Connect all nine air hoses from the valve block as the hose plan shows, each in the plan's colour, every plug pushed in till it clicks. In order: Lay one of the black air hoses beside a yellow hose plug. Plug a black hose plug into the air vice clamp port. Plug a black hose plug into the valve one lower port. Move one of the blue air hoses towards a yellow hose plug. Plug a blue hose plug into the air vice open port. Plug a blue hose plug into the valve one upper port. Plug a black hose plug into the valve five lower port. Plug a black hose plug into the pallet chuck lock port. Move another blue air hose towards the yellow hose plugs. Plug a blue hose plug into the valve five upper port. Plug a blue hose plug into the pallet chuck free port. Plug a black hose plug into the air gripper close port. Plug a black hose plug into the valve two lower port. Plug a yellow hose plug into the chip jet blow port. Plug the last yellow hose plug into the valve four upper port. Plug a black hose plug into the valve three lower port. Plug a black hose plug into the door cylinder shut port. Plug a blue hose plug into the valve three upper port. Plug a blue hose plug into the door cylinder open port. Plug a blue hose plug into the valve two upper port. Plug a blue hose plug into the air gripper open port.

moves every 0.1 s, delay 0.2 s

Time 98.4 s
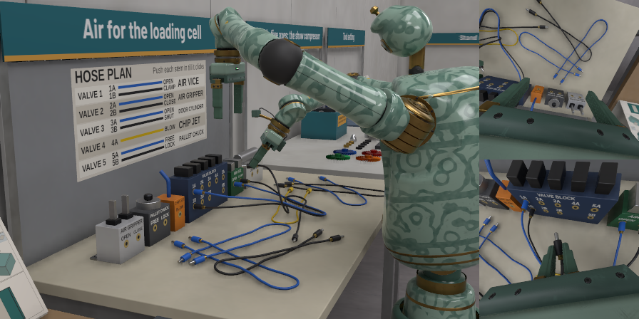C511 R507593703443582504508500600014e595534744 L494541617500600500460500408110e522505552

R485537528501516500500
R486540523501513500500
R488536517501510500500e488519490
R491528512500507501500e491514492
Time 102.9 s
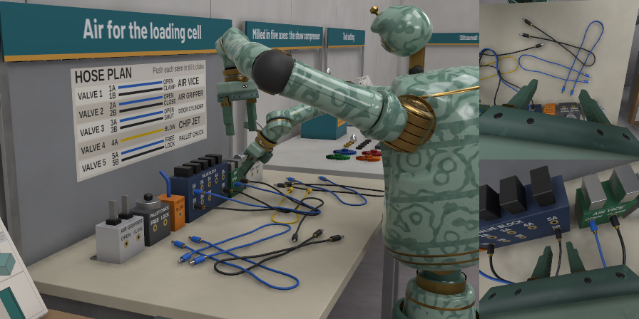C511 R504598718444580522537500593028e596536745 L505557622511599488430500429069e517513560

R544477521501484503500 L528538512490527494500
R544478525501483504500 L528538513489527495487e496524536
R543480526500483504500 L527538512489526496500e500519539
R543480526500483504500 L526538513489526497488e504514541
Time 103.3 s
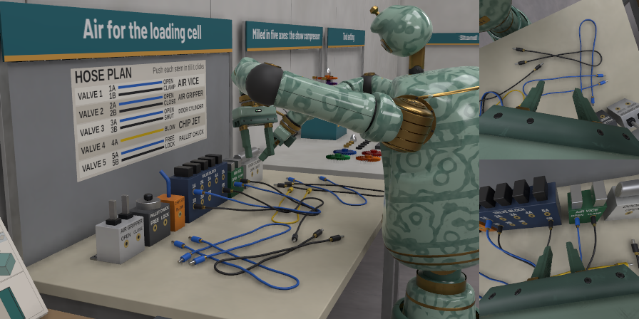C511 R522587725437577512518500598028e622533755 L517573628512594469408500462044e514522574

R544480526500482504500 L526540513489526499500e506519542
R544480527500482505500 L527540514489526500497e510522546
R544480527499482505500 L527540514491522501500
R545480527499483504500 L525537513493516501500
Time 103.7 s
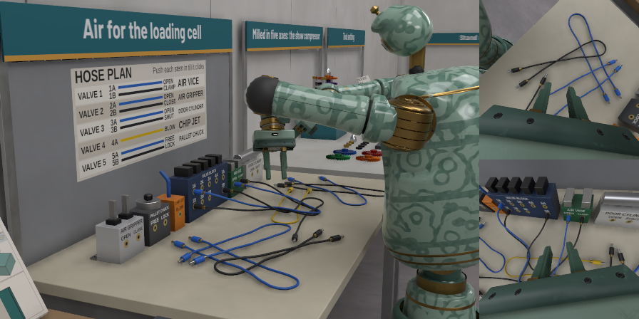C511 R540579736432573496494500600028e651537756 L528590633500587451400500499028e517530592

R544480526499483504500 L520529510496510501500
R543480526499482504500 L513520507498506500500
R543480525498482504500 L507510504500503500500
R541481523498483504500
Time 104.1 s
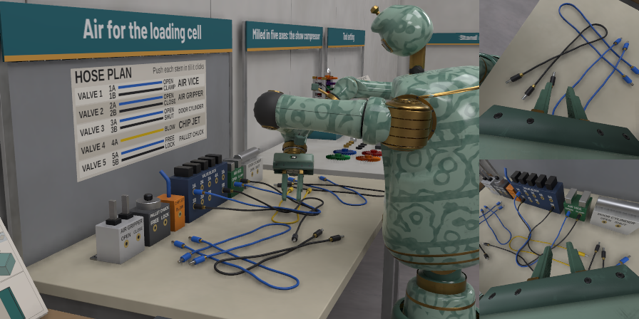C511 R558571748431569478470500595028e669542751 L537604639488582444402500521028e521538604

R533484519498487503500e509505494 L501500500
R523489513499491502500e502504498
R512494507500495501500
hold
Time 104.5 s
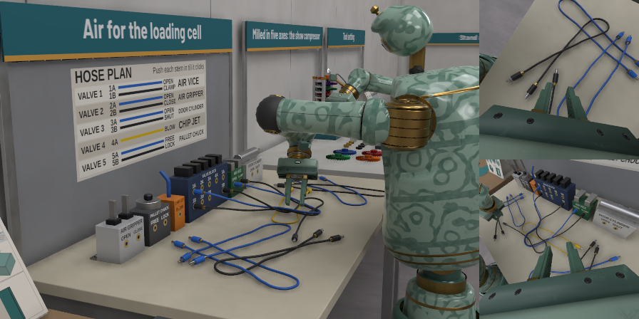C511 R574564758434564461449500586028e674544748 L538606639487582444403500522028e521539605

R501499500
hold
L500501499
L500506494500499500500
L500513488
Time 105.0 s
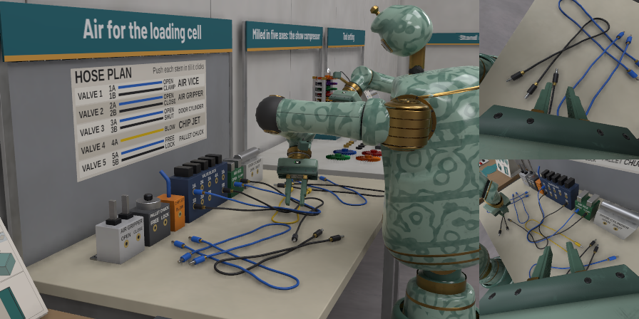C511 R575563758435564460448500585028e674544748 L538606639487582444402500522028e521539605

L499522481500498500500
L499528477e492525482
L500528481500498500500e495526485
L500524488e498522490
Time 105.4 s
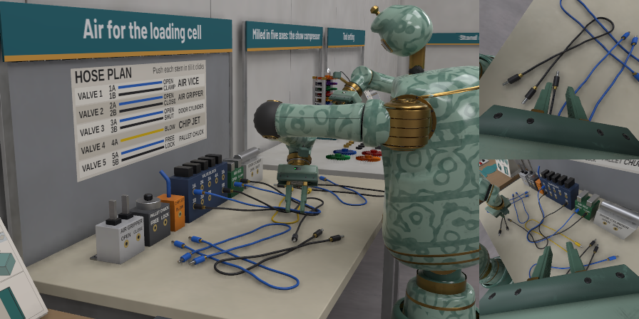C511 R575563758435564460448500585028e674544748 L538613634489582444402500520028e519546599

L501517494
L501511498
L500508500
L500507500
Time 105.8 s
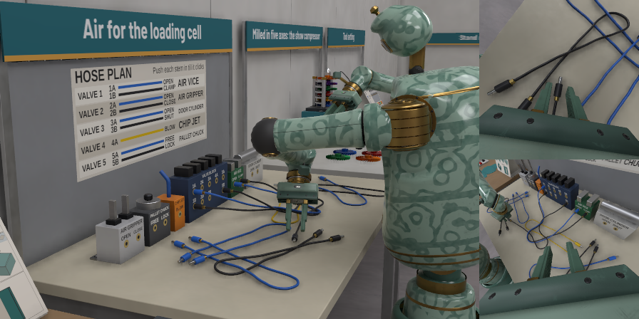C511 R575563758435564460448500585028e674544748 L538622629489582444402500519028e518553597

L500507499
L500507499
L500507500
L501507500
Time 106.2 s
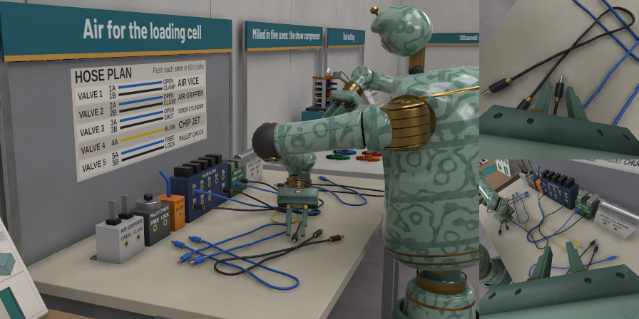C511 R575563758435564460448500585028e674544748 L538626629489582444402500519028e519556597

hold
hold
L501504499500500500500
hold
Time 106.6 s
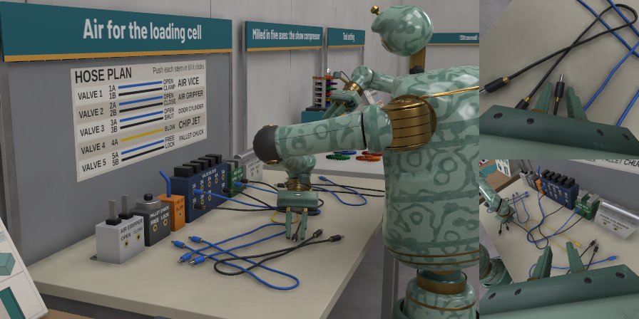C511 R575563758435564460448500585028e674544748 L538626629489582444402500519028e519556597

L501503500500500500491
L501499500
L500496501501500500486
L499495501
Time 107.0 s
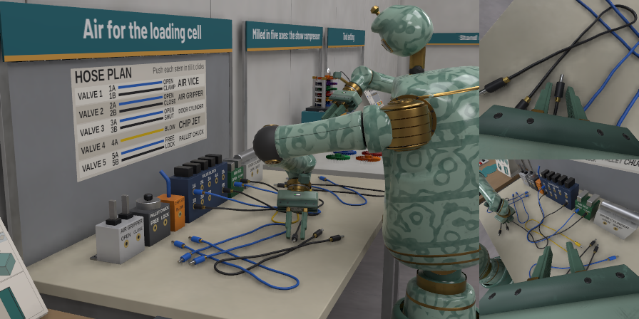C511 R575563758435564460448500585028e674544748 L538626629489581443402500519019e519556598

hold
L501500499
L500502500
L500503500
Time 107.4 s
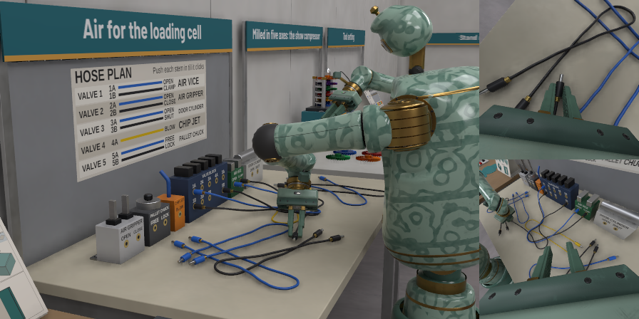C511 R575563758435564460448500585028e674544748 L538625630489582444402500519015e519555597

L501503500
hold
hold
L500500499500500500492
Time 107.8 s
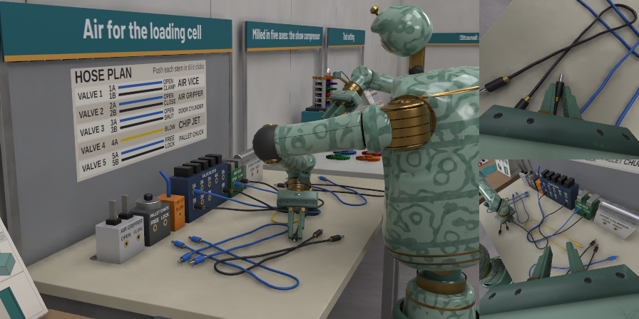C511 R575563758435564460448500585028e674544748 L538626630489582443402500519015e519556597

L500500499500500500492
L500500500500500500492
hold
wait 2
L498491500500503500500
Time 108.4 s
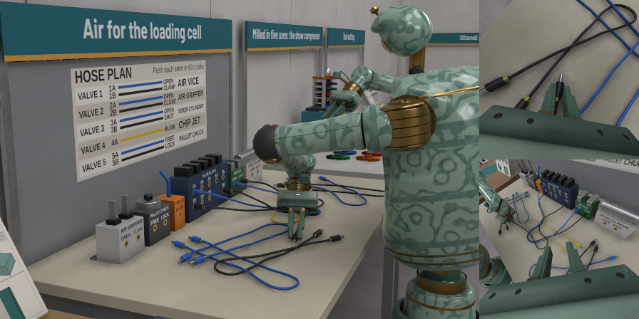C511 R575563758435564460448500585028e674544748 L538626630489582443402500519014e519556598

L494479500501506500500e496486496
L490464500501509500500e494474494
L486454499500511500500e493464493
L482449500499514500500e495455495
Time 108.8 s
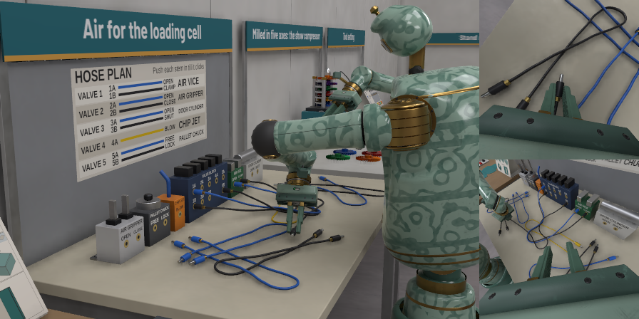C511 R575563758435564460448500585028e674544748 L535616630483582446404500529014e518550596

L479450500499516500500e497452492
L475459500499518500500e499459490
L473471499499519500500e498474486
L470481499499520500500e496487483
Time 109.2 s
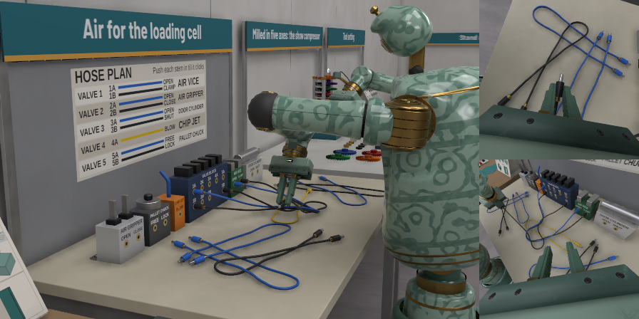C511 R575563758435564460448500585028e674544748 L527599630473582450412500548014e516532592

R500500500 L469488499500520500500e495498482
L469494499500520501500
L469497499500520501500
L469499499500520500500
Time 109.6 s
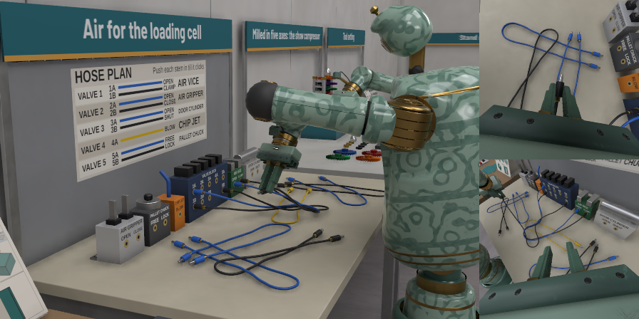C511 R575563759435564460448500585028e674544748 L514593629460582459430501571014e514530584

L470500499500520500500e494520473
L470500499501520501500e496522473
L470500500501520501500
L470500499500520500500
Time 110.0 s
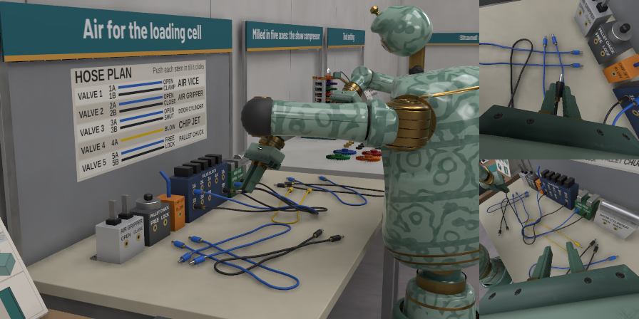C511 R575563759435564460448500585028e674544748 L499593629449582475457500590014e512539573

L470501499500520500500
L470501499500520501500
L470501499501520501500
L470502500501520501500
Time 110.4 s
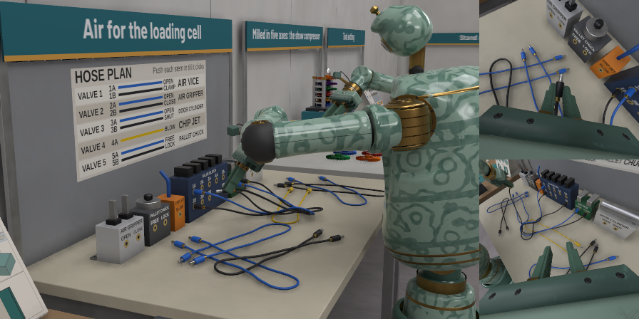C511 R575563758435564460448500585028e674544748 L488593629444582489481501598014e513552563

L469506500500520501500e508525480
L469511501500520500500
L468518501501520500500
L468529503501519500500
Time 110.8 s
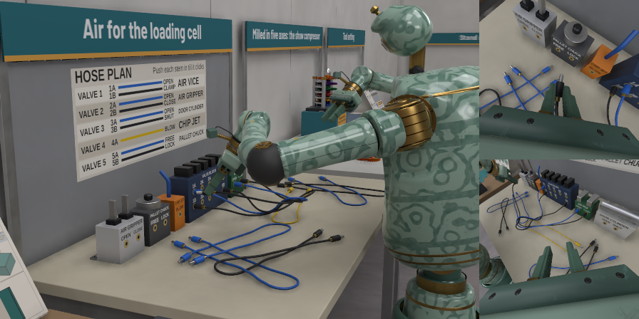C511 R575563758435564460448500585028e674544748 L473596629444582507513501599014e516561555

L471539504501516500500
L476539505501513501500
L481534505501510501500
L486527504501507500500
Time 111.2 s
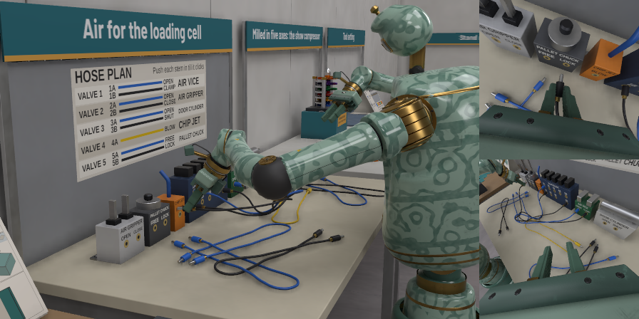C511 R575563758435564460448500585028e674544748 L463609630446582518532501595014e519568553

L491521502501505500500
L495511501
hold
hold
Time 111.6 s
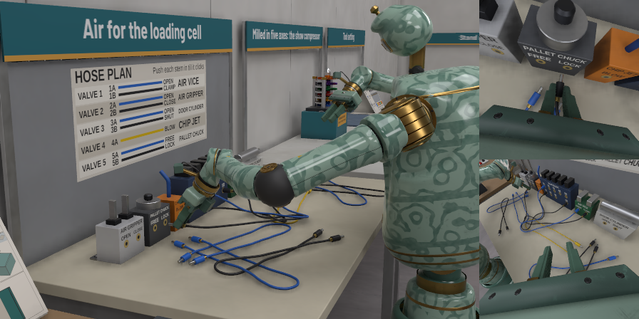C511 R575563758435564460448500585028e674544748 L458618631447582523540500592014e520571554

hold
hold
L501497504501501501500
L501495507501501502500
L499496507
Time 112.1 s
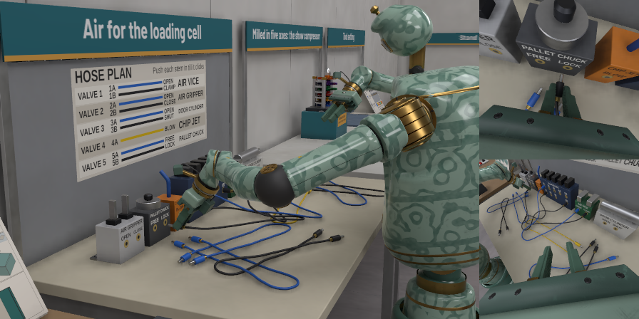C511 R575563758435564460448500585028e674544748 L458617632447582523540500592014e520571554

L496498504
L494499502
L494499502
L494499503
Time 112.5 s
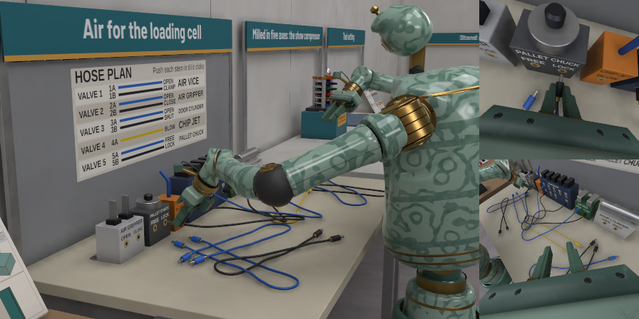C511 R575563758435564460448500585028e674544748 L456616634446581524540500592014e519571556

L495499503
L495499502
L495499502
L496499502
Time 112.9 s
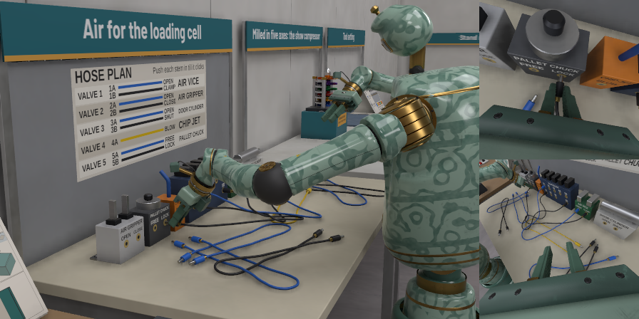C511 R575563758435564460448500585028e674544748 L454617635446581523540500592014e519571558

hold
hold
hold
hold
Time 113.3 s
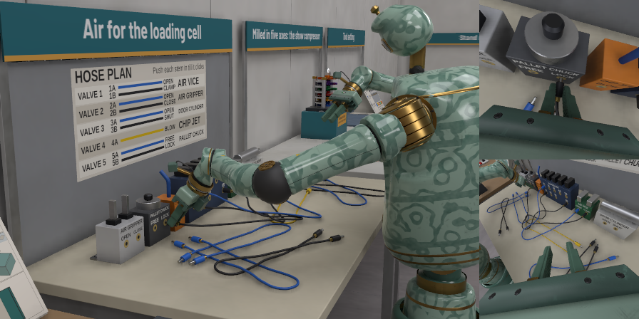C511 R575563758435564460448500585028e674544748 L454617635446581523540500592014e518570559

L497499501
L494499503
L492499504
L490499504501500502500
L489499505
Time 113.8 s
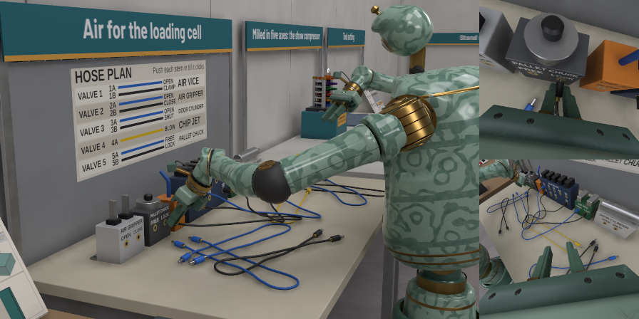C511 R575563758435564460448500585028e674544748 L453616636447581523540500592014e518570560

L489499505
hold
hold
hold
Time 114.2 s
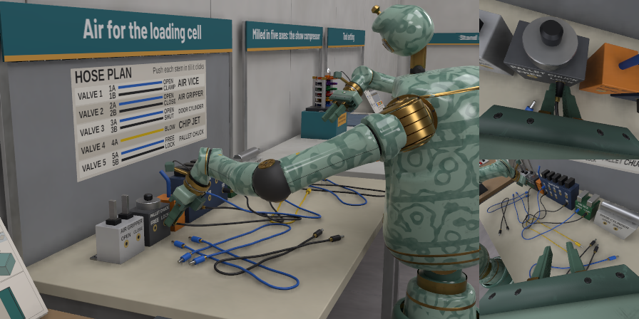C511 R576563758434564460448500585028e674544748 L452616636447581523540500592014e518570561

L496499502
L499499500501500502514
L500499500
hold
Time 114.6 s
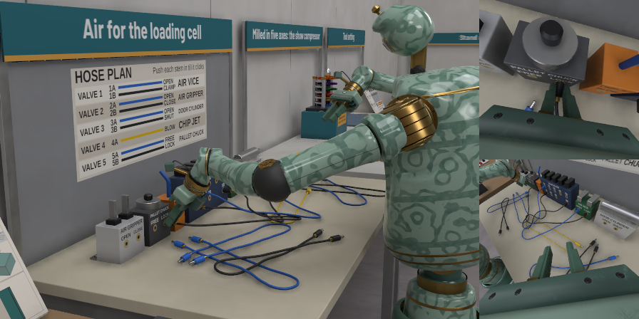C511 R575563758435564460448500585028e674544748 L452616636446581523540500592020e518570561

hold
L501499499
L501494500
L503488499
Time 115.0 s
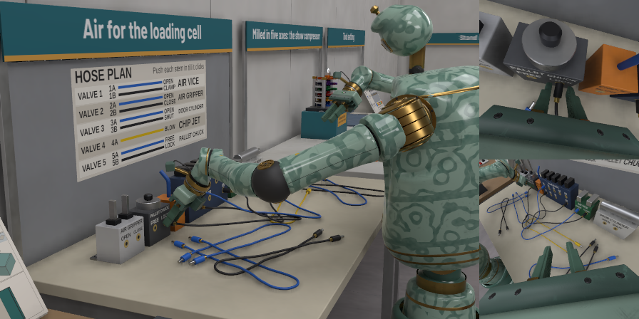C511 R575563758435564460448500585028e674544748 L452616636445580524540500592028e518570560

L507485497
L511484494
L519479491
L525472489
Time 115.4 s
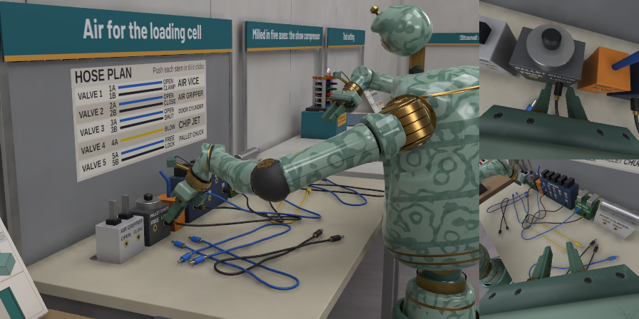C511 R575563758435564460448500585028e674544748 L454612635445580524540500592028e518569557

L528468487
L527469487500500500500
L522476490
L515483493
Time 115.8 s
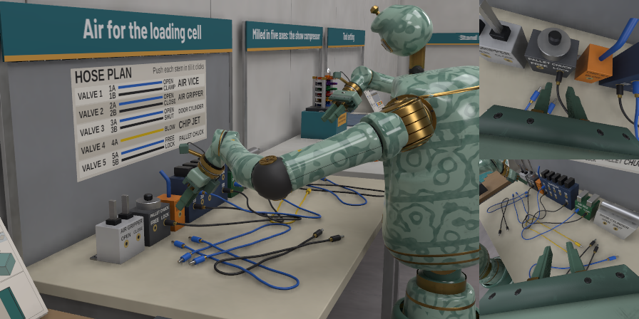C511 R575563758435564460448500585028e674544748 L464600631445580524540500592028e518564548

L508491497
L503497499
hold
hold
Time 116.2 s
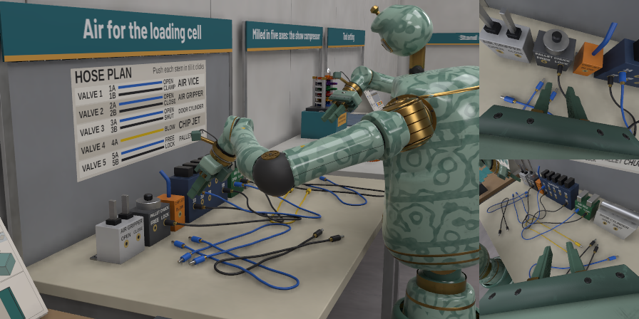C511 R575563758435564460448500585028e674544748 L470594629445580524540500592028e518562546

B496500500
B483500500
B469500500
B462500500
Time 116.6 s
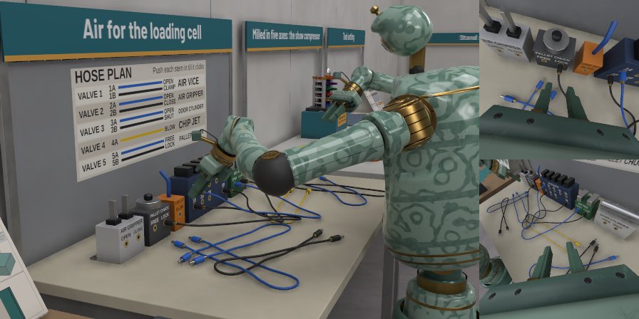C511 R576564758435565460448500585028e677544747 L471595628446581524540500592028e521562545

B465500500
B477500500
hold
hold
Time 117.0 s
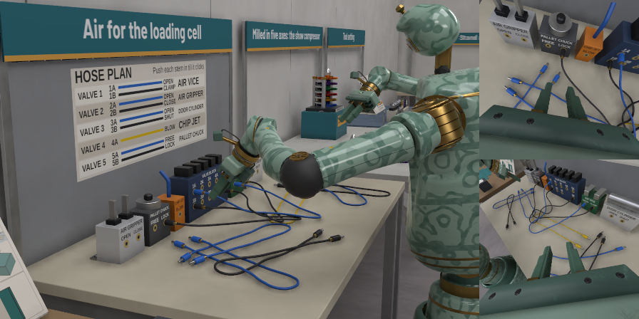C511 R591563752434564460448500585028e689544742 L485594622445580524540500592028e533562539

hold
hold
hold
hold
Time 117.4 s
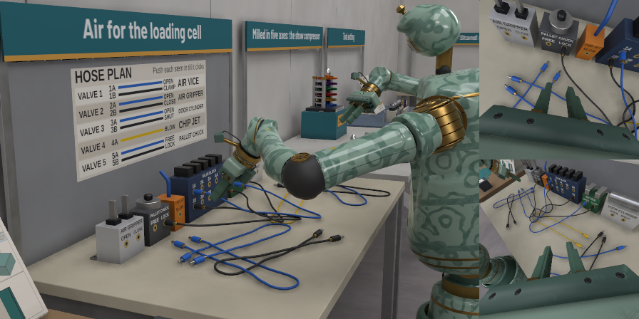C511 R590563752435564460448500585028e689544742 L485594622445580524540500592028e534562539

hold
L505499492500495499500
L511499483499489497500
L517500473498482495500
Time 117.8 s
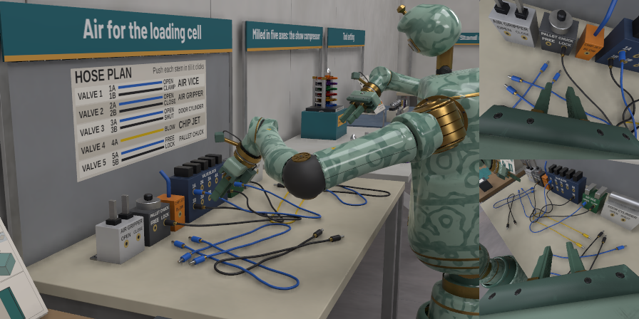C511 R590563752435564460448500585028e689544742 L486594620445581521536500593028e534562539

L522500465498477494500
L526499459499473493500
L528500457499472492500
L529500457500471491500
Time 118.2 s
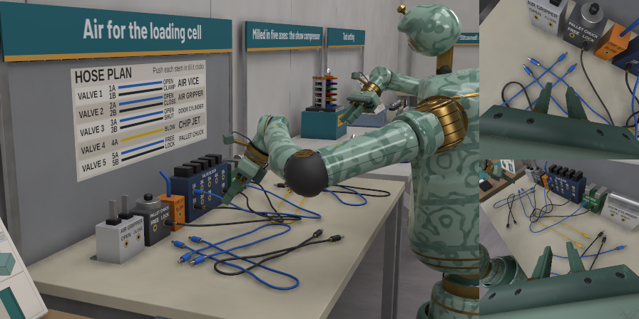C511 R590563752435564460448500585028e689544742 L494595608448585505508499600028e534559534

L529500458500471491500
L529500458501471491500
L530500458502471491500
L531500458503470492500
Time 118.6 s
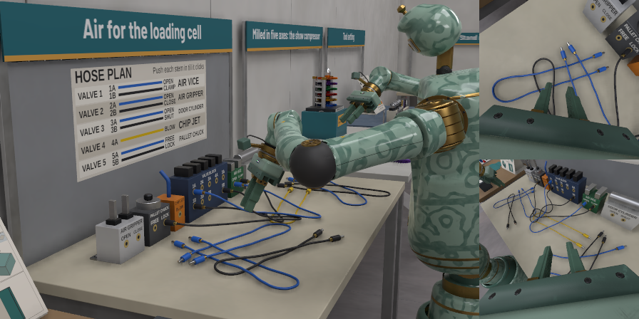C511 R590563752435564460448500585028e689544742 L507595590460591487467499595028e537552525

L531500458504470492500
L531502459505471492500
L531505460505472493500
L530515462504475494500
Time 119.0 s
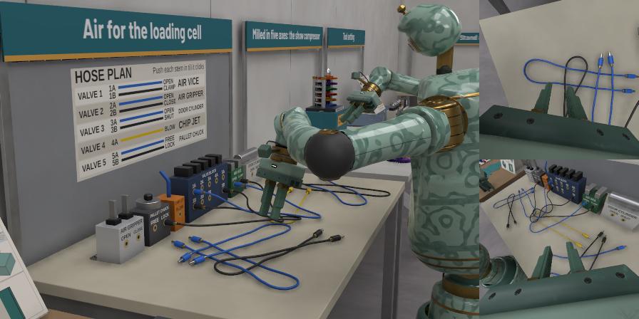C511 R590563752435564460448500585028e689544742 L520595573478595480432499573028e544546512

L527523467504480496500
L520524476503487497500
L513518485501493498500
L507510493500497499500
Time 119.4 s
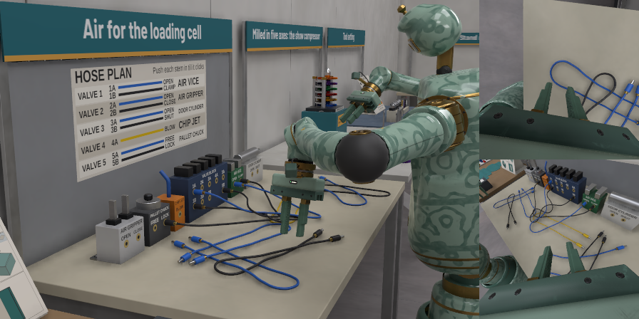C511 R590563752435564460448500585028e689544742 L531603560489598482414500550028e556545501

hold
hold
hold
L499507496500501500497
L497515493500503500500
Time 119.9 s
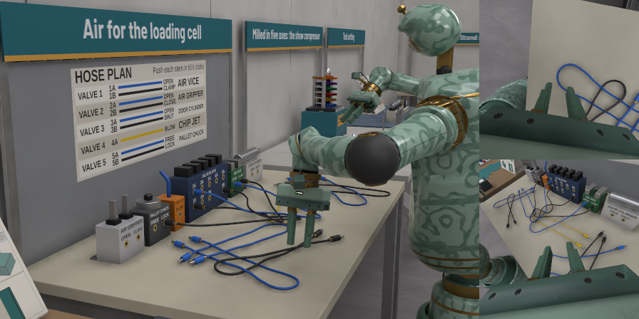C511 R590563752435564460448500585028e689544742 L533606559490598481412500548028e558545499

L495525489500505500497
L494531486500507500495
L494531487500507500500
L496528489501506501500
